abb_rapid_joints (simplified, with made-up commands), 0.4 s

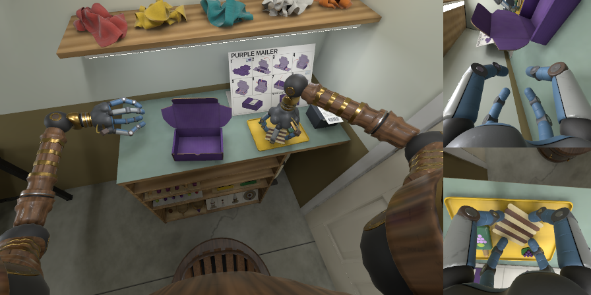R joints 64 67 -99 104 65 -88 -12, 631 -343 887, 0 0 -100, 60 80 0, 81, tips 0 -50 178, 46 0 177, 0 51 178, -45 0 177. L joints 68 41 -69 82 107 -75 -16, 733 274 989, 30 -90 -32, -88 -13 -46, 58, tips 0 39 179, 39 0 179, 0 -38 179, -39 0 179. Torso joints 412. Base. Head -7 57. Camera 106 -9 1642, 53 -7 -84, -13 -99 0
T_ROB_R: MoveAbsJ [64.1,66.5,-98.6,103.7,65.0,-87.6,-11.5], v10, fine, tool0;
T_ROB_R: g_MoveTo 81.3;
T_ROB_R: Set_thumb [0.0,-49.6,177.7];
T_ROB_R: Set_index [46.0,-0.1,177.3];
T_ROB_R: Set_middle [0.0,51.3,177.7];
T_ROB_R: Set_ring [-45.5,0.0,177.4];
T_ROB_L: MoveAbsJ [67.8,40.9,-68.7,81.9,106.5,-74.5,-15.9], v10, fine, tool0;
T_ROB_L: g_MoveTo 57.6;
T_ROB_L: Set_thumb [0.0,38.8,178.9];
T_ROB_L: Set_index [38.9,-0.3,178.9];
T_ROB_L: Set_middle [-0.4,-38.4,179.0];
T_ROB_L: Set_ring [-38.5,0.1,179.3];
Set_torso [411.7];
Set_base [0.0,0.0,0.0];
Set_head [-7.3,57.2];

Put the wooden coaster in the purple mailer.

T_ROB_R: MoveAbsJ [64.2,67.0,-97.9,104.3,65.6,-88.5,-11.3], v30, fine, tool0;
T_ROB_R: g_MoveTo 60.7;
T_ROB_R: Set_thumb [0.0,-44.6,176.7];
T_ROB_R: Set_index [38.9,-0.1,176.4];
T_ROB_R: Set_middle [0.0,45.3,176.7];
T_ROB_R: Set_ring [-38.4,-0.2,176.5];
T_ROB_L: MoveAbsJ [67.8,40.8,-68.7,81.9,106.5,-74.5,-15.9], v10, fine, tool0;
T_ROB_L: g_MoveTo 58.0;
T_ROB_L: Set_thumb [0.0,39.0,178.9];
T_ROB_L: Set_index [39.1,-0.3,179.0];
T_ROB_L: Set_middle [-0.4,-38.8,179.2];
T_ROB_L: Set_ring [-38.5,0.1,179.5];
Set_base [0.1,0.0,0.0];
